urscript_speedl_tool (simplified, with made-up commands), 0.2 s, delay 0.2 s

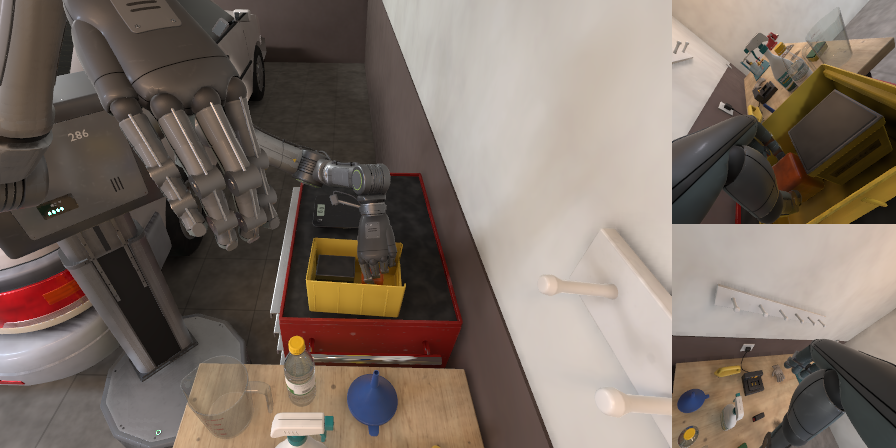R -108 193 281, 0 100 0, 69 0 -72, 114, tips 18 -13 147, 25 124 148, 5 125 149, -15 125 145, -33 123 122. L 97 715 624, 17 98 -2, 8 0 100, 29, tips 18 -22 148, 18 -86 149, 8 -53 75, -12 -51 67, -26 -49 61. Camera 790, 0 66 76, 100 -1 0

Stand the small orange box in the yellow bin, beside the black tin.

right: speedl(in_tool([0.000, 0.000, 0.000, 0.00, 0.00, 0.00]), a=5)
right: rq_move(0)
right: set_thumb([0.000, 0.000, 0.000])
right: set_index([0.000, 0.000, 0.000])
right: set_middle([0.000, 0.000, 0.000])
right: set_ring([0.000, 0.000, 0.000])
right: set_little([0.000, 0.000, 0.000])
left: speedl(in_tool([0.002, -0.001, 0.003, 0.00, 0.00, 0.00]), a=5)
left: rq_move(170)
left: set_thumb([-0.001, 0.028, 0.000])
left: set_index([0.000, -0.026, 0.000])
left: set_middle([0.000, 0.005, 0.020])
left: set_ring([0.001, 0.006, 0.012])
left: set_little([-0.004, 0.001, 0.008])
